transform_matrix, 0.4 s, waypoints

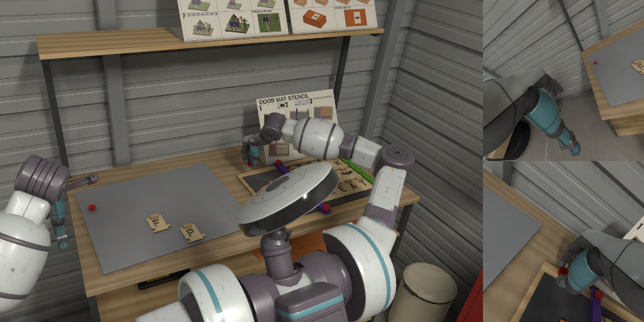R 858 -303 86, 0 -1 -100, 100 4 0, 15, tips 21 41 152, 30 78 154, 6 74 153. L 455 476 304, 0 1 -100, -97 -26 0, 119, tips 21 14 152, 30 -130 154, 6 -130 154. Base. Camera -449 439 1021, 75 -40 -53, -44 -90 6
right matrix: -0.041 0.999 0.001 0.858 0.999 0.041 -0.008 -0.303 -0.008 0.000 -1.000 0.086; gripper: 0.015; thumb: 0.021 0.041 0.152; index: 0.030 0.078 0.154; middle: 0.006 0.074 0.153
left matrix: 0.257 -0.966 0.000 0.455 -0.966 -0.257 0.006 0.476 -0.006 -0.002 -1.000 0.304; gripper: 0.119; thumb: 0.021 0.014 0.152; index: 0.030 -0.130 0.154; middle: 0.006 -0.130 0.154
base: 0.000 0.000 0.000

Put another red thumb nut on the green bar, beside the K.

right matrix: -0.074 0.997 -0.002 0.864 0.997 0.074 -0.007 -0.448 -0.007 -0.002 -1.000 0.085; gripper: 0.001; thumb: 0.024 0.061 0.146; index: 0.029 0.062 0.148; middle: 0.006 0.070 0.152
left matrix: 0.258 -0.966 0.000 0.455 -0.966 -0.258 0.008 0.476 -0.008 -0.002 -1.000 0.303
